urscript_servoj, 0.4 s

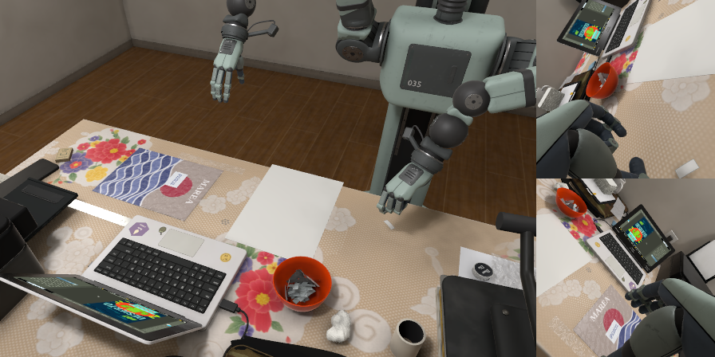R joints 151 1 -79 116 -69 -17 -28, 372 -451 226, 0 0 -100, 100 0 0, 81, tips 13 -10 103, 18 89 104, 3 90 105, -11 90 102. L joints 117 18 65 110 47 14 -31, 486 -12 78, 0 0 -100, -84 54 0, 18, tips 14 -18 91, 14 -59 91, 5 -37 63, -8 -34 56. Torso joints 605. Camera 1140 -26 696, -69 -30 -66, -39 92 -1
servoj([2.6367, 0.0175, -1.3833, 2.0261, -1.2106, -0.2924, -0.4851]) # right
rq_move(0) # right
set_thumb([0.013, -0.010, 0.103]) # right
set_index([0.018, 0.089, 0.104]) # right
set_middle([0.003, 0.090, 0.105]) # right
set_ring([-0.011, 0.090, 0.102]) # right
servoj([2.0368, 0.3106, 1.1363, 1.9235, 0.8243, 0.2384, -0.5394]) # left
rq_move(199) # left
set_thumb([0.014, -0.018, 0.091]) # left
set_index([0.014, -0.059, 0.091]) # left
set_middle([0.005, -0.037, 0.063]) # left
set_ring([-0.008, -0.034, 0.056]) # left
set_torso([0.605])

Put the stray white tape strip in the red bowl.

servoj([1.9235, 0.3676, 1.0425, 1.9753, 0.6504, 0.3312, -0.7668]) # left
rq_move(211) # left
set_thumb([0.014, -0.021, 0.090]) # left
set_index([0.015, -0.057, 0.092]) # left
set_middle([0.005, -0.037, 0.062]) # left
